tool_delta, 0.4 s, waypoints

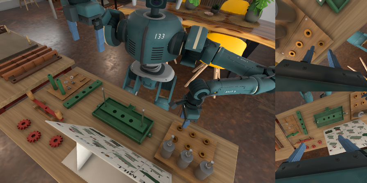R -153 245 459, 0 100 0, 81 0 -58, 110. L 241 583 387, 0 100 0, 5 0 100, 44. Base. Camera 1475, 3 72 70, 100 -5 0

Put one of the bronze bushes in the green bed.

R514383612500501522500 L498505522500500516500 B500500500
